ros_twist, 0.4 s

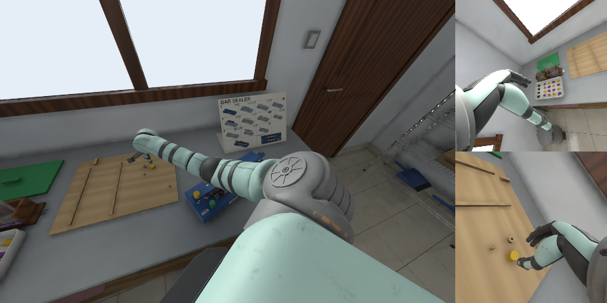R 651 -222 880, -1 0 -100, 99 -17 -1, 35, tips 12 15 105, 20 63 105, 6 63 105. L 388 329 1344, 0 0 -100, -100 0 0, 81, tips 13 10 103, 18 -89 104, 3 -90 105. Base. Head -52 44. Camera 73 -63 1449, 40 -57 -72, -79 -62 5

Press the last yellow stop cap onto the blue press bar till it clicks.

right_twist: {linear: {x: 0.002, y: 0.001, z: -0.026}, angular: {x: 0.00, y: 0.00, z: -0.01}}
right_gripper: {position: 0.035}
right_thumb: {thumb_x: 0.000, thumb_y: 0.000, thumb_z: 0.000}
right_index: {index_x: 0.000, index_y: 0.000, index_z: 0.000}
right_middle: {middle_x: 0.000, middle_y: 0.000, middle_z: 0.000}
left_twist: {linear: {x: -0.001, y: -0.001, z: 0.000}, angular: {x: 0.00, y: 0.00, z: 0.00}}
left_gripper: {position: 0.081}
left_thumb: {thumb_x: 0.000, thumb_y: 0.000, thumb_z: 0.000}
left_index: {index_x: 0.000, index_y: 0.000, index_z: 0.000}
left_middle: {middle_x: 0.000, middle_y: 0.000, middle_z: 0.000}
cmd_vel: {linear: {x: 0.000, y: 0.000}, angular: {z: 0.000}}
head: {pan: 0.00, tilt: 0.00}
